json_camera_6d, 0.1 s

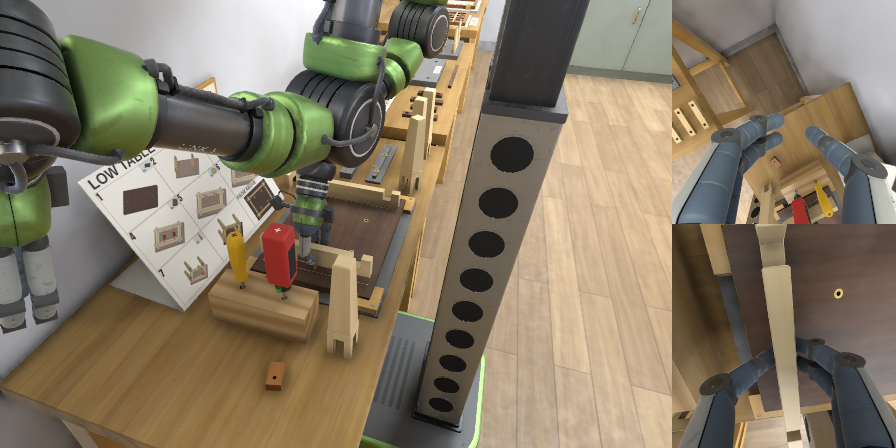R -45 62 881, 3 74 67, 32 -64 70, 12, tips 0 -15 145, 12 15 146, -12 15 146. L -282 74 389, -21 85 49, -63 -50 60, 24, tips 0 32 145, 12 -8 146, -12 -8 146. Base. Camera 1413, 0 -79 -61
{"right": {"position": [-0.045, 0.062, 0.881], "rotation": [-0.945, -0.199, 0.258, 0.325, -0.639, 0.698], "gripper": 0.012, "thumb": [0.000, -0.015, 0.145], "index": [0.012, 0.015, 0.146], "middle": [-0.012, 0.015, 0.146]}, "left": {"position": [-0.282, 0.074, 0.389], "rotation": [-0.751, 0.177, -0.637, -0.625, -0.503, 0.597], "gripper": 0.024, "thumb": [0.000, 0.032, 0.145], "index": [0.012, -0.008, 0.146], "middle": [-0.012, -0.008, 0.146]}, "base": [0.000, 0.000, 0.000]}

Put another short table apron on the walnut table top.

{"right": {"position": [-0.046, 0.064, 0.882], "rotation": [-0.945, -0.201, 0.258, 0.326, -0.638, 0.698], "gripper": 0.000, "thumb": [0.000, 0.001, 0.138], "index": [0.012, -0.001, 0.140], "middle": [-0.012, -0.001, 0.140]}, "left": {"position": [-0.282, 0.074, 0.389], "rotation": [-0.751, 0.177, -0.637, -0.625, -0.503, 0.597], "gripper": 0.023, "thumb": [0.000, 0.032, 0.145], "index": [0.012, -0.009, 0.147], "middle": [-0.012, -0.009, 0.147]}, "base": [0.000, 0.000, 0.000]}
